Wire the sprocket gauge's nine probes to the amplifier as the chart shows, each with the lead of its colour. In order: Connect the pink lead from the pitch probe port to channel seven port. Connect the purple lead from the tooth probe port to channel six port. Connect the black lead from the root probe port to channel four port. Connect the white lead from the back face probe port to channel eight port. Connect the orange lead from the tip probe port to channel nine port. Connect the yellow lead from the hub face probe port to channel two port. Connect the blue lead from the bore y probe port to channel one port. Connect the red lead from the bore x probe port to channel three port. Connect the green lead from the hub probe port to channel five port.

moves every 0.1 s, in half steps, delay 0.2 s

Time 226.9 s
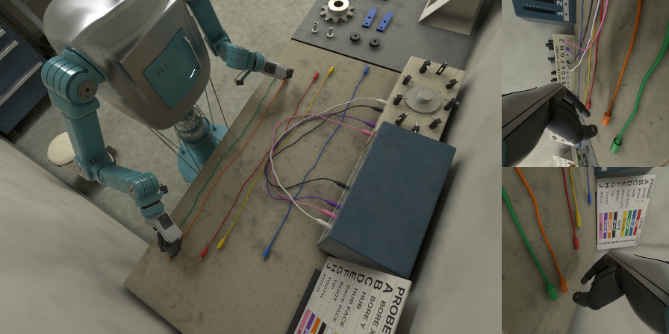C566 R411693266466571438585495448010t515529624i515565626m507543574e343678337 L510694429539571559415504552010t515471624i516436625m507456574e443688474

hold
hold
R502516500 L498516500
R502534502 L498534498
R502542502 L500542498e502498520
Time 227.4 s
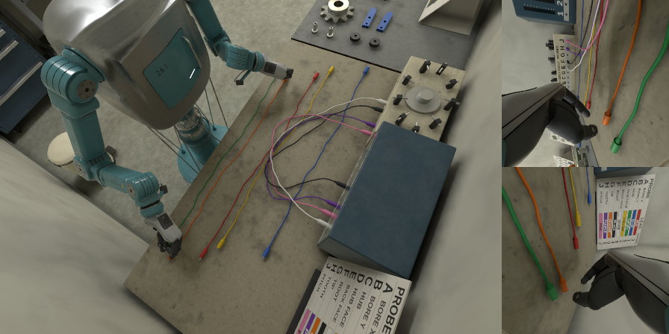C566 R410693266466571438585495448010t515529624i515565626m507543574e343678337 L510694429539571559415504552010t515471624i516436625m507456574e442688474

R502540502 L500538500e517496526
R500528500 L502528500e514496520
R500516500 L500518500
R500506500
Lt502501501
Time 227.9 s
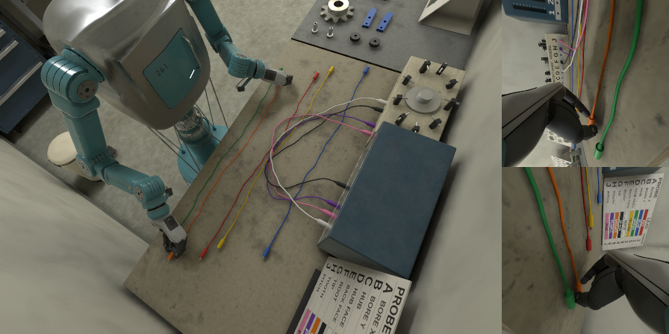C566 R411702266466571438585496448010t515529624i515565626m507543574e343679341 L510703429539570559415504552010t515471624i516436625m507456574e443687478

R500504498t502499500
Rt502505500i501494500 Lt502497501i500504500
Rt502505500 Lt502496500
Ri501494500 Lt502495500i500505500
Rt502505500i501494500 Lt503494500i501506500
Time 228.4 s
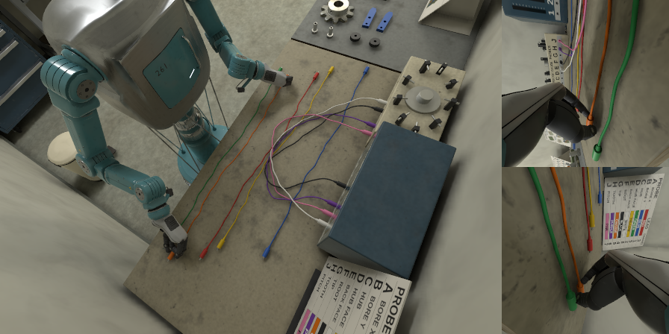C566 R411703266466570438585495448008t513530624i515563626m507543574e343679341 L509703429540570559415504552008t513469624i515436625m507456574e443687478

Rt502505500i501493500 Lt502495500i501506500
Rt501500500 Lt502495500i501507500
Rt502506498i501492497 Lt502497499i501505498
Rt502512496i502487495m500500497 Lt503491497i502511496m500500498
Rt503517494i503483493 L500506502t503485495i503516494m500500497
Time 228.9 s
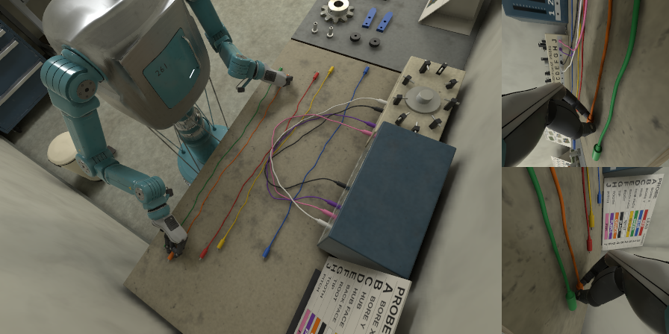C566 R411703266466570438585495448003t514533625i516558627m507543574e343679341 L509703429540570559415505552002t513465625i515440627m507456574e443687478

Rm500500497 Lt503484494i503518493m500500497
R498498502t503517494i503483493m500500497 L500500500m500500497
R500488502t503516495m500500497 L500490502m500500497
R500468500t502514496i502485495m500500497 L500470502i503517494m500500497
R500448498t502509498i502490497m500500497 L500448500t502489497i502512496m500500497
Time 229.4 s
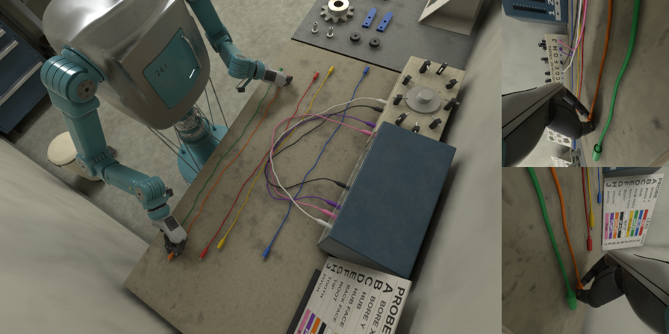C566 R411703266466570438585495448001t514535624i516557626m507543570e343679341 L510703429540570559415505552000t514464624i516441626m507456571e444687478

R500438498t501508498i501492498m500500497 L500438500t501493498i501508498m500500497
R500438500m500500497 L500438500m500500497
R500454500i501492497 L500452500m500500497
R500478500m500501498 L500478500m500500497
hold
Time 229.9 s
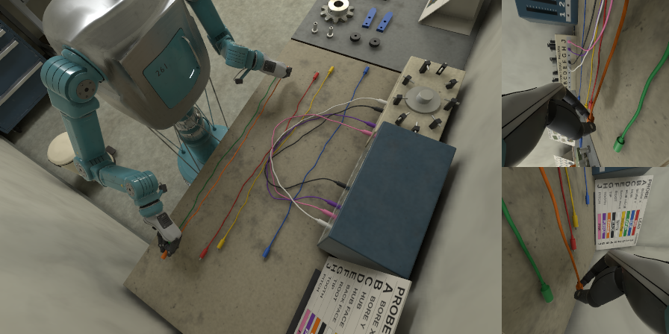C566 R411689266466571438585495448002t514534625i516558626m507544565e344677335 L509689429539571558415504552002t514465624i516441626m507456566e447687473

hold
hold
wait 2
R500502498
hold
hold
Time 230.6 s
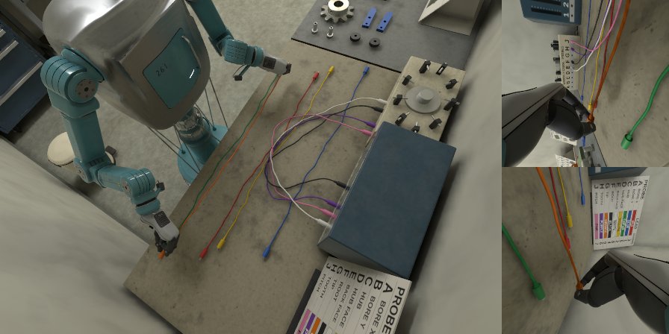C566 R411687266466571438585495448002t514534625i516558626m507545564e344677335 L510687429539571559415504552002t514465624i516441626m507456564e448687473

hold
B504502500
B513510500
B524519500
B534527500
B540531500
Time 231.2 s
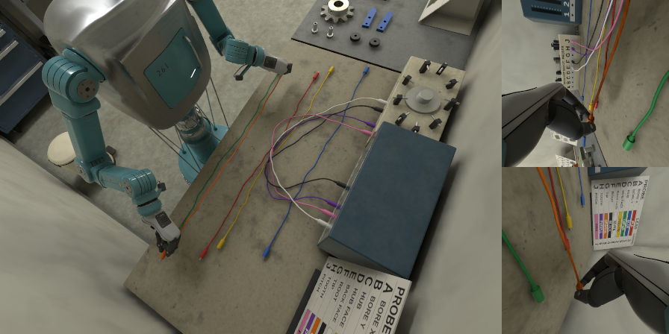C566 R413687266466571438585495448002t514534625i516558626m507545564e347677335 L512687429540570559415504552002t514465624i516441626m507456564e451687473

R502500500 B540531500
B535527500
B526521500
B514511500
hold
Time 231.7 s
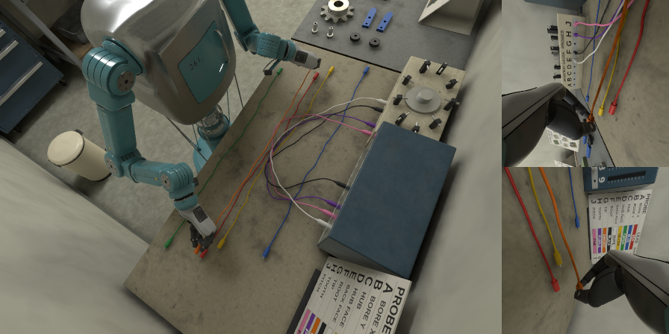C566 R442687269466570438585496448002t514534625i516558626m507545564e377677338 L541688433539571559415504552002t514465624i516441626m507456564e480687476

hold
hold
hold
hold
hold
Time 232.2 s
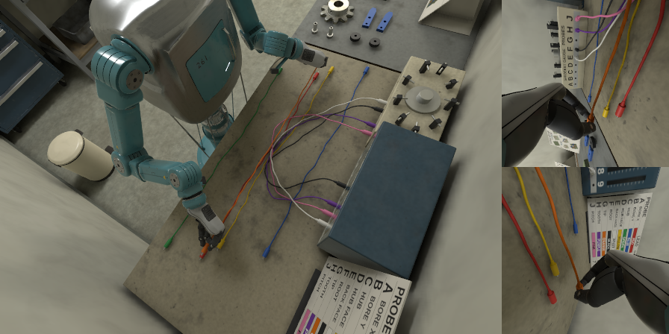C566 R444687270466571438585495448002t514534625i516558626m507545564e377677338 L542687433539571559415504552002t514465624i516441626m507456564e480687476

hold
hold
hold
hold
R500498500 L500498500
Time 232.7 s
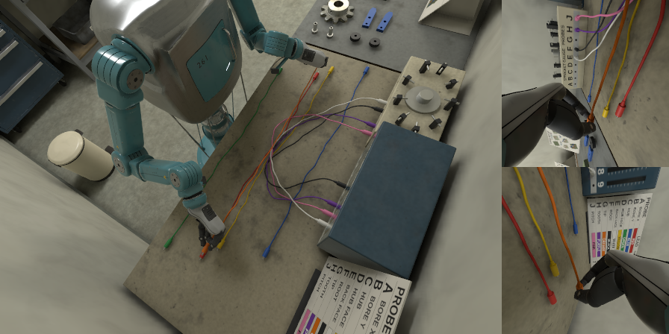C566 R444687270466571438585495448002t514534625i516558626m507545564e377677338 L542687433539571559415504552002t514465624i516441626m507456564e481687476

R506488503500492502500 L500490496502508500500
R513476506499484506500 L503478490506516501500
R527470509497474510500 L511472477508526503500
R545472513497468510500 L516472464510532503500
R555476516499464510500t500509497 L521478456512536503500
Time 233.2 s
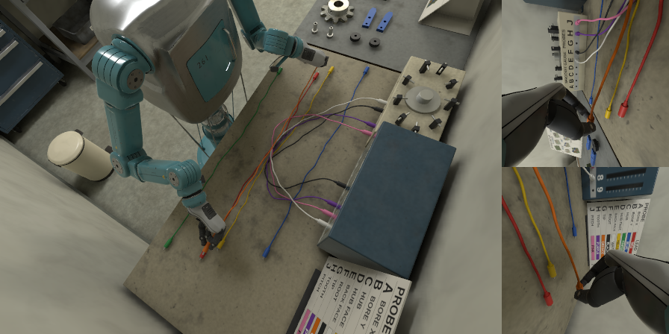C566 R446684270469569435589498455002t514534625i516558626m507545564e377675334 L543684431544569557419502559002t514465624i516441626m507456564e484686476

R558482519499464512500 L521484452512536503500
R561488517497464512500t500510497i502491497 L522488450512536503500
R561492517499464512500t500509498 L524492450512538503500
R561494517499464512500 L523494452510538503500
R561496517499462512500t502509497i501491497 L523496452509536505500i502510497m500499500
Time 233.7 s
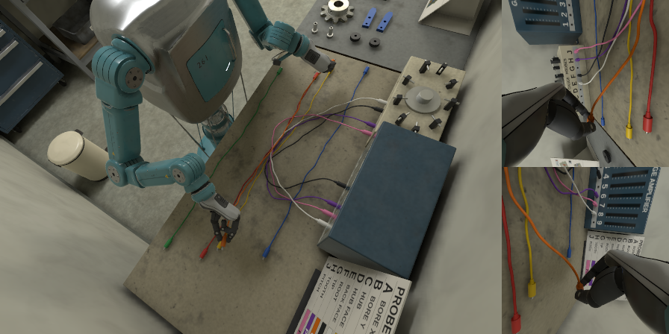C566 R462679274485565425599507486002t513534624i516558626m507545564e381669324 L549679418559565548443492582002t514465624i516441626m507456564e493683472

R561498515499462510500t502509498i500492498 L526498451512536503500i501509497
R561500515499464510500t503510497i501490497 L526500451512536503500i502509497
R561500515497464512500t503512496i502488496m500500499 L525502453510536503500t501490497i502511496
R561502515497464512500t502510497i502490496 L525502453510536503500t501488497i502512496m500500499
R559504513499464510500t502508498i501492497 L525504453510536503500t501486496i502513495
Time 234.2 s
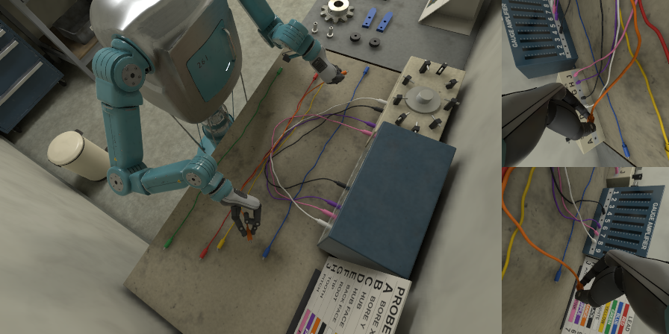C566 R477678278502563422597517517002t513534624i516558626m507545564e387665317 L556679406570563534471482594002t514465624i516442626m507455564e501680469

R561506513499464510500t502510497i501491497 L525506453511538505500t502485495i502514495
R561510513499462512500 L527508455511538505500t502483494i502516494
R561512511499462512500t502511497i501490497 L529510455510536503500
R559514509499464512500t502512496i502488496 L529514455510536503500
R559516509497464510500t502514496i502486495 L527516457510536503500i503516494
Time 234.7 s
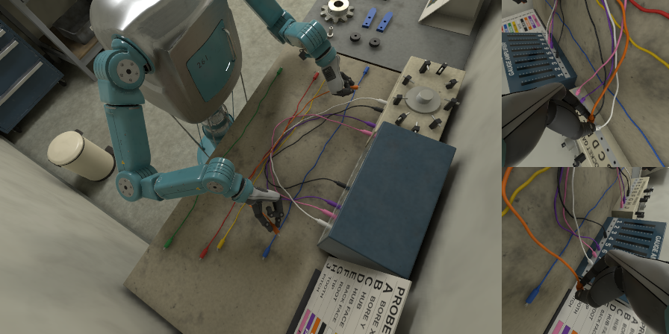C566 R497680282523563426581530550002t513534624i516558626m507545563e401660311 L564680391577563514508470595001t513465624i516442626m507455563e512672465

R558520506497464510500t503515495i503484494 L529520459510536503500
R554526502499464512500t503514496i503486495 L530524461512536503500
R549534495499466512500t503512497i502488496 L530530469510534503500
R539540492497470510500t503514496i502486495 L525536475508530503500
R527538493498482504500t503515495i502485494 L520536484506518503500
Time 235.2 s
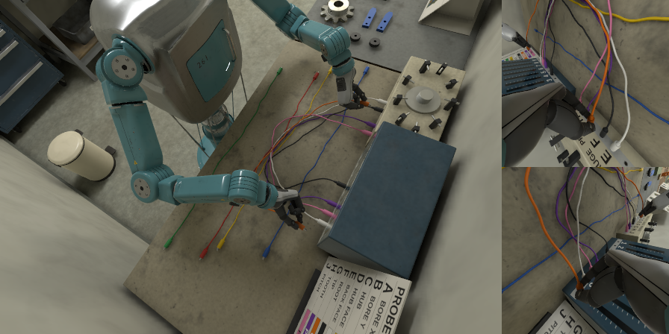C566 R513685283540565435557538573001t513535624i517558626m507545563e416657310 L572686379576565495539461584001t513464624i516442626m507455563e519665461

R517530494t503514495i502486495 L513530489t503486496i502514495
R507518495500500500500t502509497i501491497 L507518495500502500500t503491497i501509497
Rt502508498i500492498 Lt503493498i501507498
Lt502492498i501508498
Lm500500501
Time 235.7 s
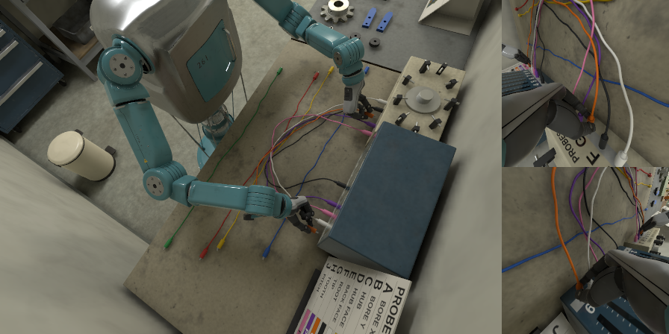C566 R518693282544565439547541578002t514534624i517558626m507545563e421657311 L576693375574566488548459577002t513465624i516442626m507455563e520663458

Ri501491497m500500501
hold
hold
hold
hold
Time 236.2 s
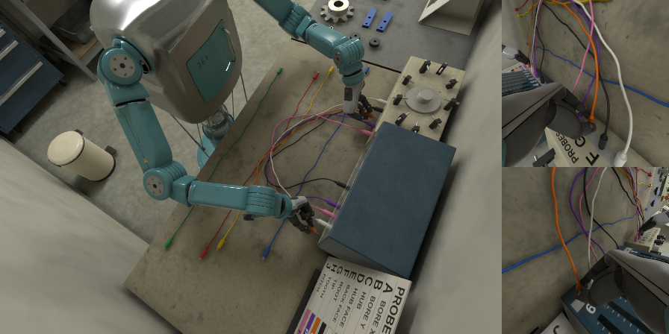C566 R518693282544565439548541578002t514534625i516558626m507545564e421657311 L576693375574566488549459577002t514465625i516441626m507455564e520663458

R498500502
hold
R500498500
hold
hold
hold
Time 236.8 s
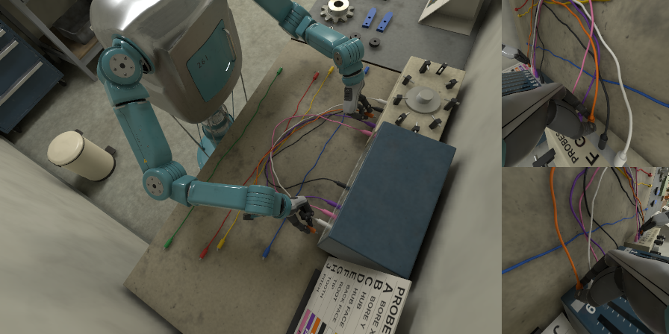C566 R518693282544565439548541578002t514534625i516558626m507545564e420657311 L576693375574566488548459577002t514465625i516441626m507455564e520663458

R506502497 L504500496498500498500
R513502493500498500500 L511500493
R513502493 L513500493
R513500493 L513500493
R509500493 L509500495
R507500495 L506500497
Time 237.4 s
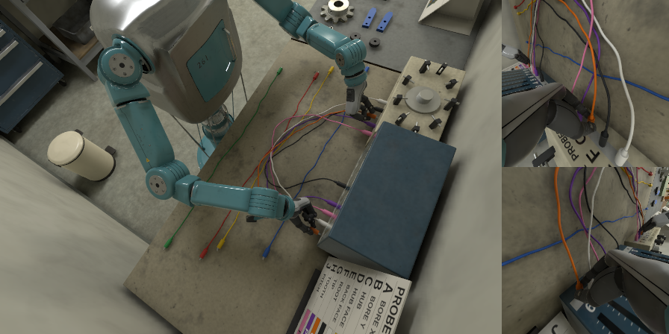C566 R521693281545566439547541578002t514534625i516558626m507545564e423656311 L578693374575565488548459578002t514465625i516441626m507455564e521662457

L504500496t501490497i501510496
Rt501510497i502489496 Lt501489497i501512496
Rt501512497i502487496m500500499 Lt502487496i502513495m500500499
Rt501514496i502486495 Lt501485495i502514495
Rt502518494i503482493 L504500498498498498500t502481493i503518493
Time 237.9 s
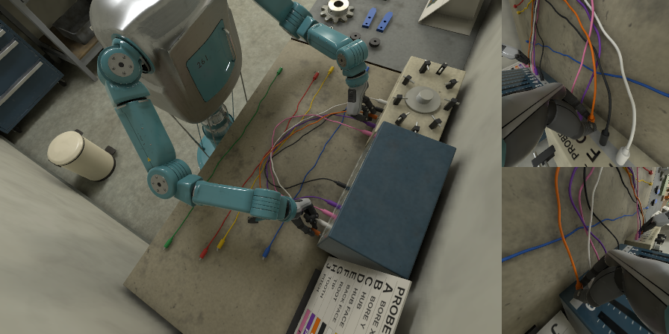C566 R521693280545566439547541578002t515534625i516557626m507545564e424656311 L578693374575565488548459578002t515465625i516442626m507455563e521662456

R509498495500498500500t503528489i505473487m500500501 L508500497498500496500t503471488i505527487m500500501
R511498491502496498500t504533485i507468483 L513500495496500498500t504467485i506531484
R511500487513498493500i506468483m499500500 L517500496485500504500m499500500
R512498485522500486500 L518500498477500511500i506532483
R510498485526500481500 L518500500472500515500m500500499
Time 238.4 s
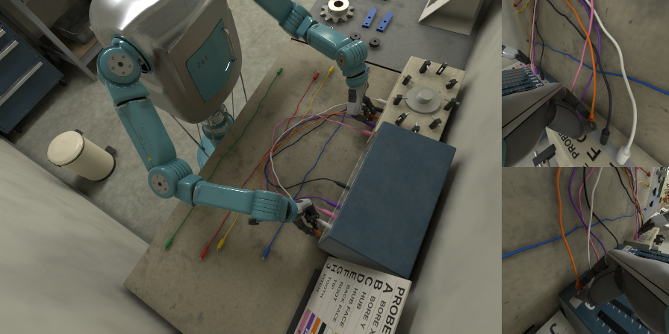C566 R522693280547567443546537581000t516535625i516557626m507545564e426655311 L579693373575565485548463580000t516464624i516442626m507455564e521662457

R508498485528500481500 L518500500470500517500
R508500485528500481500 L518500500470500517500
R510500485528500481500 L518500500470500517500
R510502487528502481500 L516502500470498517500
R510502487524502483500 L516502500472498513500
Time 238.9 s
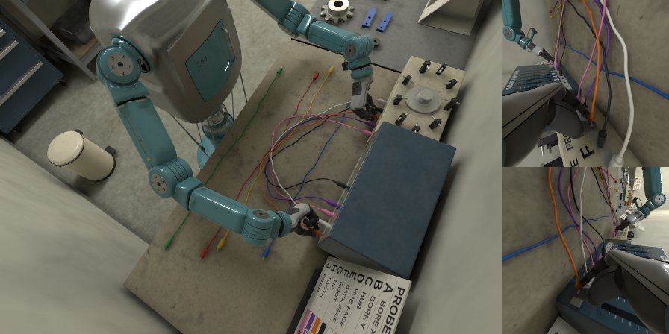C566 R522693279558572461549507587000t517536624i516557626m506545563e426656312 L580693373563570467552493585000t516464624i517442626m507455563e520665461

R511502491502500496500 L515502496494498501500
R515500494483500508500 L515502492515498488500
R515500494483502508500 L513500491517500488500
R511502491492502503500
L512502497
